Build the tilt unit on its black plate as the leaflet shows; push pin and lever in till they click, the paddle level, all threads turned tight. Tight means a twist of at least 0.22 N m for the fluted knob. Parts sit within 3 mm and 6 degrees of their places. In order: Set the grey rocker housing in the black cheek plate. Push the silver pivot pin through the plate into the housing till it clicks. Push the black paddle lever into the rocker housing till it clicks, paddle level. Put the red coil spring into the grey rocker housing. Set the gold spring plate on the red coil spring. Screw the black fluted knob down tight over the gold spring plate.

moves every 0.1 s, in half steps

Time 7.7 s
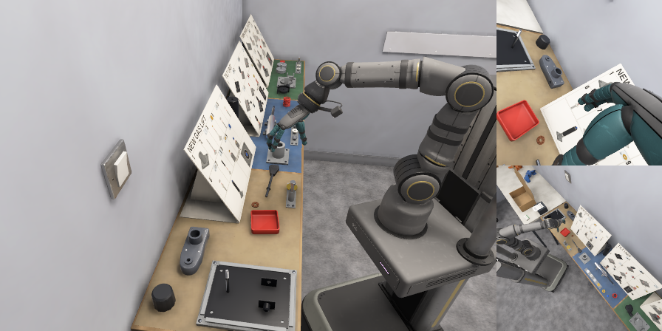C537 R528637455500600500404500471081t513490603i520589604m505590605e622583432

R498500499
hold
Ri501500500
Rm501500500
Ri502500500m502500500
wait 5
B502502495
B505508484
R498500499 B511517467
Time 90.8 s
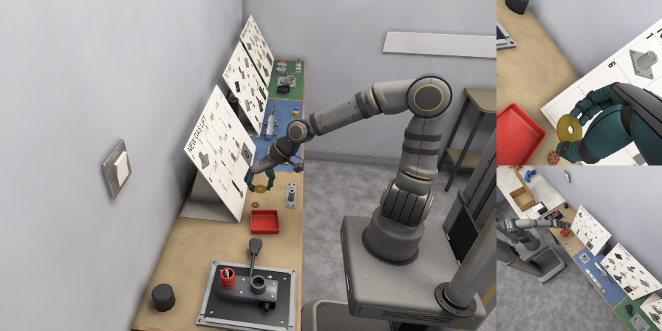C537 R507670445501600502400501498032t513516605i521561605m505560605e598585426

R439492387500486500500
R441492387502488501500
R441492387502488501500e461500483
R443492386500488500500
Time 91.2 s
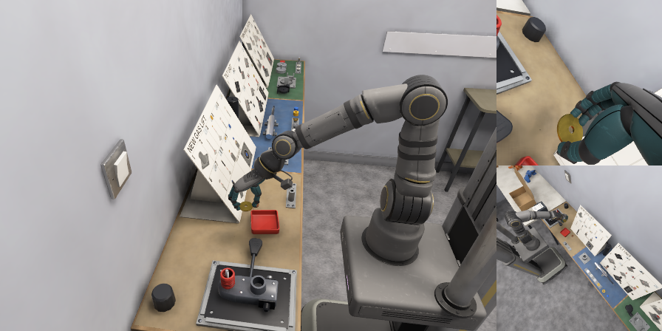C537 R497669425501600503400501490031t512516604i520561605m505560605e590583418

R448492383500486500500
R458488380500486500500
R468482374500486500500
R480476374500488500500
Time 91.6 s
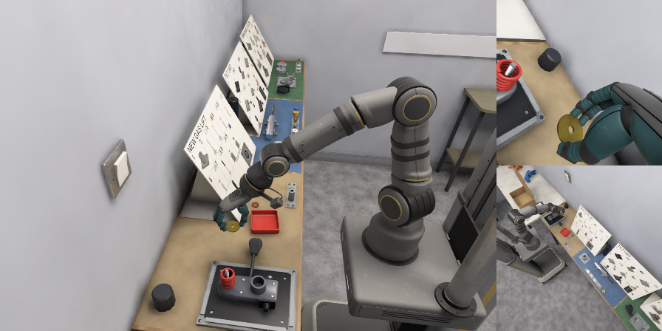C537 R489667404501600503402502482031t512516604i520561605m505560605e583584418

R492474377500488500500
R496478397500490500500
R499482423500492500500
R498490456
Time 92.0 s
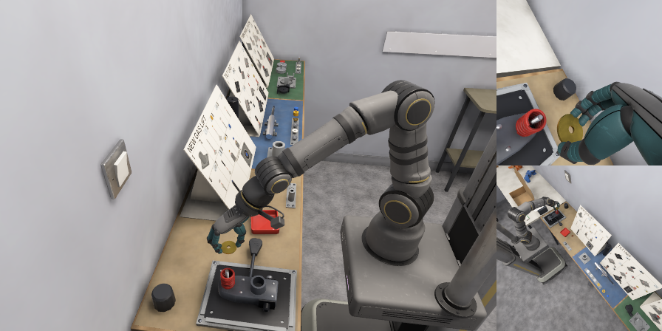C537 R488663386501600504403502477031t512516604i520561605m505560605e581585414

hold
hold
hold
B500501500
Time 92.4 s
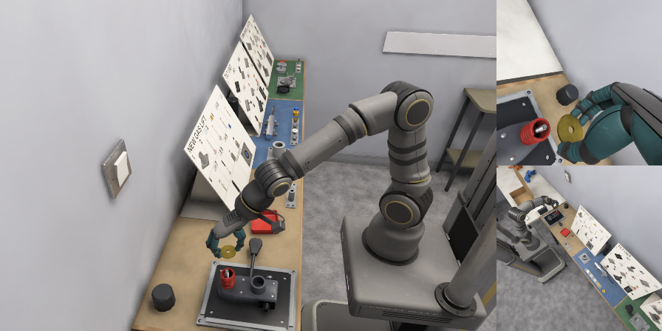C537 R488662382501600504403502475031t512516604i520561605m505560605e580585414

B501506500
Rt501504499m500497499 B503512500
B503513500
hold
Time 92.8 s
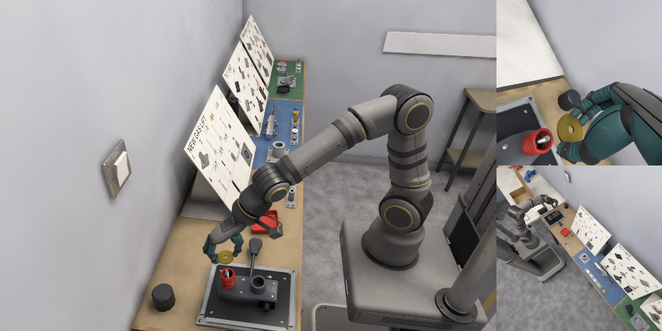C537 R486663378501600504403502475032t512516604i520561605m505560605e579585411

hold
hold
hold
hold
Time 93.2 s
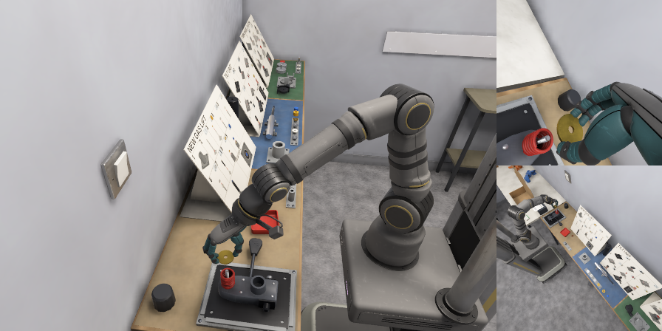C537 R487662378501600504403502475032t513516604i520561605m505560605e579585410

R500512500
R502526499
R502534499
R500530500
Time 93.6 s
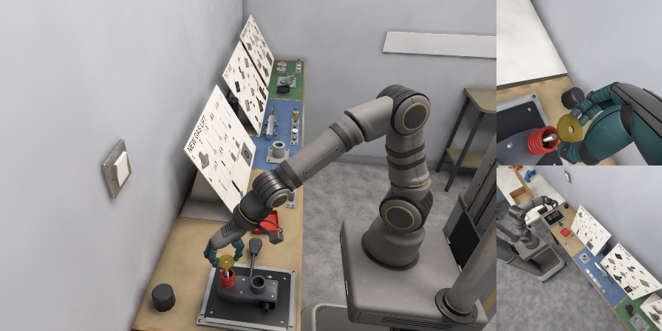C537 R487667378501600504403502475032t513516604i520561605m505560605e577585411

R500520500
R499510502
hold
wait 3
R499498502
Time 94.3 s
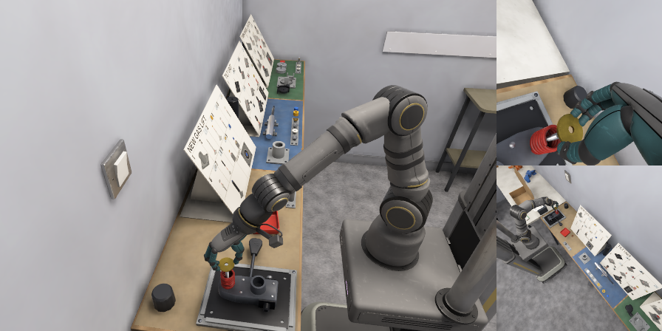C537 R487669378501600504403502475032t513516604i520561605m505560605e576586411

R499496504
hold
hold
hold
R499512502
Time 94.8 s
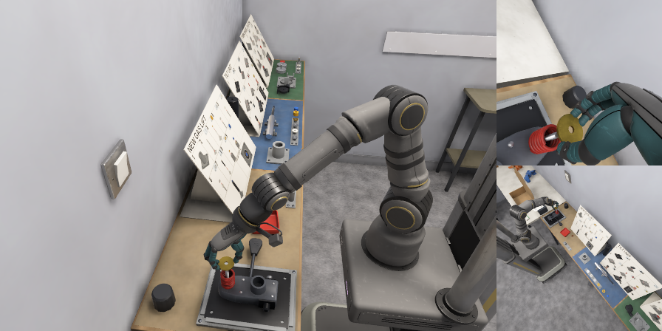C537 R487668378501600504403502475032t513516604i520561605m505560605e576586411

R501524502
R501532502
R502528501
R500518500
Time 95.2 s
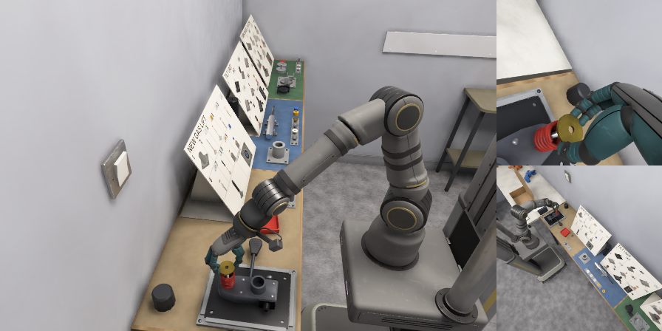C537 R487673378501600503403502475032t513516604i520561605m505560605e574586411

hold
R499502502
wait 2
R499500502
R499502504498500501500
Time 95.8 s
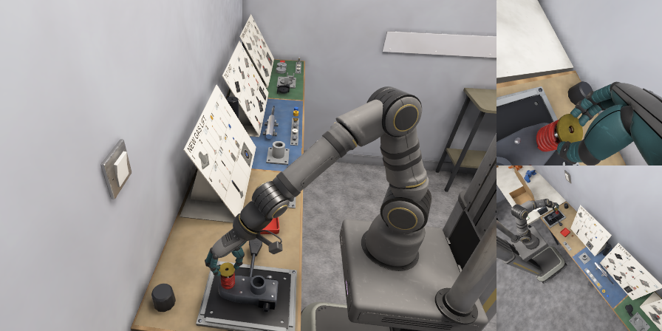C537 R487674378501600504403502475032t513516604i520561605m505560605e574586411

R499504502
hold
R502502501
hold
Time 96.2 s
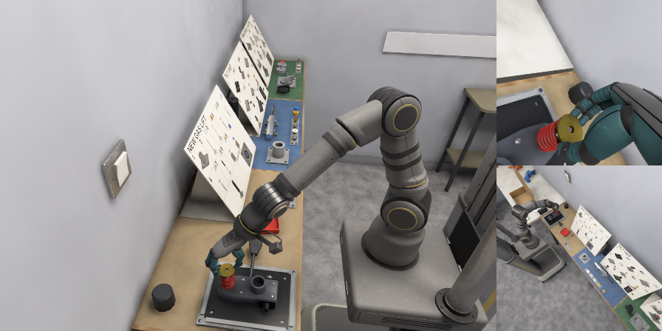C537 R487675378501600502403501475032t513516604i520561605m505560605e574587411

R501500504
R499500504
hold
R498502501
